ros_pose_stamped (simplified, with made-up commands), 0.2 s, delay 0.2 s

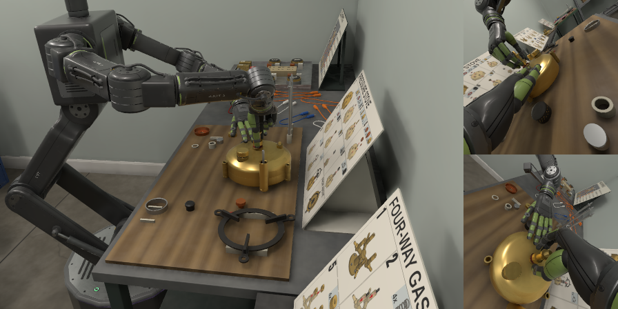R 547 -289 117, 0 0 -100, 11 99 0, 34, tips 15 22 124, 24 71 125, 6 71 125, -10 40 66, -22 39 59. L 512 -153 30, 7 -37 -93, -17 91 -37, 30, tips 55 -104 74, 27 -143 97, 4 -155 100, -18 -145 97, -40 -123 85. Base. Camera 492 -1297 601, -2 89 -46, 100 -1 -5
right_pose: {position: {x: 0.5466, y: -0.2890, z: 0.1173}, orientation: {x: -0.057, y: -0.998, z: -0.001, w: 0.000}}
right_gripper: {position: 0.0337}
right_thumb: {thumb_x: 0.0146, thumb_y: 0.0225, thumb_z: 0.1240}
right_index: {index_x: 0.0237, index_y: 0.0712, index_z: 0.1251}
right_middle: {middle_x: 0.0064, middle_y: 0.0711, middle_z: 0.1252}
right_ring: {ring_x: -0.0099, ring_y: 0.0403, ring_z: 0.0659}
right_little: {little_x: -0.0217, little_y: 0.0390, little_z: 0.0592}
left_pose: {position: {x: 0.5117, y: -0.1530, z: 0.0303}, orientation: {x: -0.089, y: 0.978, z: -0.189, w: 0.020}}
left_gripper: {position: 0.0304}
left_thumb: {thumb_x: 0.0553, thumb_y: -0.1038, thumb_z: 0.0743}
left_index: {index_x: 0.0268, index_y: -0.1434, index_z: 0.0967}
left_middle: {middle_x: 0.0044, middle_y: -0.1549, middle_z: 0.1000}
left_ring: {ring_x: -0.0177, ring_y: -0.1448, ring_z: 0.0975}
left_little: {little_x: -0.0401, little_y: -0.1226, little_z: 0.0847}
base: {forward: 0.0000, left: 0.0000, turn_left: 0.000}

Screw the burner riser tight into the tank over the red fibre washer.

right_pose: {position: {x: 0.5471, y: -0.2893, z: 0.1169}, orientation: {x: -0.057, y: -0.998, z: -0.001, w: 0.001}}
right_gripper: {position: 0.0059}
right_thumb: {thumb_x: 0.0147, thumb_y: 0.0303, thumb_z: 0.1242}
right_index: {index_x: 0.0238, index_y: 0.0609, index_z: 0.1252}
right_middle: {middle_x: 0.0065, middle_y: 0.0617, middle_z: 0.1251}
right_ring: {ring_x: -0.0099, ring_y: 0.0404, ring_z: 0.0661}
right_little: {little_x: -0.0215, little_y: 0.0390, little_z: 0.0592}
left_pose: {position: {x: 0.5088, y: -0.1489, z: 0.0134}, orientation: {x: -0.086, y: 0.984, z: -0.153, w: 0.010}}
left_gripper: {position: 0.0157}
left_thumb: {thumb_x: 0.0550, thumb_y: -0.1042, thumb_z: 0.0744}
left_index: {index_x: 0.0268, index_y: -0.1377, index_z: 0.1031}
left_middle: {middle_x: 0.0054, middle_y: -0.1348, middle_z: 0.1181}
left_ring: {ring_x: -0.0174, ring_y: -0.1385, ring_z: 0.1041}
left_little: {little_x: -0.0401, little_y: -0.1226, little_z: 0.0846}
base: {forward: -0.0001, left: -0.0001, turn_left: 0.000}
